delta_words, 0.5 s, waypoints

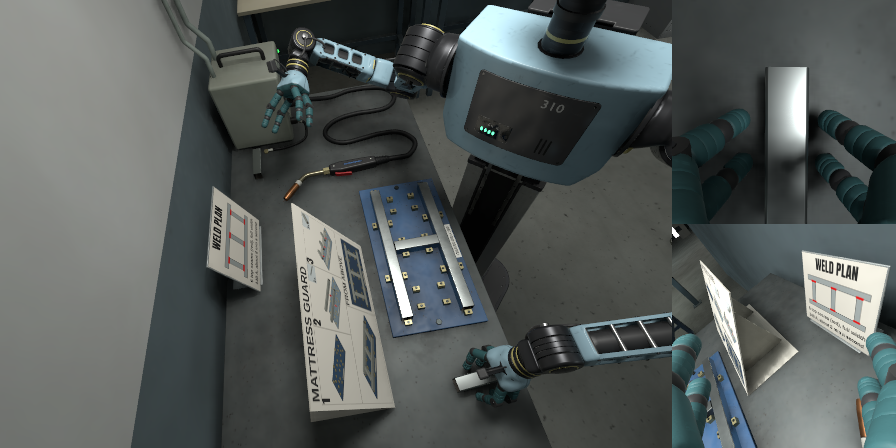R -185 578 693, -20 40 -89, -82 43 38, 112, tips 19 -66 131, 19 66 131, -19 66 131, -19 -66 131. L 246 843 110, -33 94 -8, -23 0 97, 47, tips 18 31 131, 19 -32 132, -19 -32 131, -19 32 131. Base. Camera 1668, -8 84 54, 100 9 0

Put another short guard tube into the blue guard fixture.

R tipaway 0 L right 2 up 1 ccw 1 close 24t500491499i500511498m500512498r500488498 B500500500
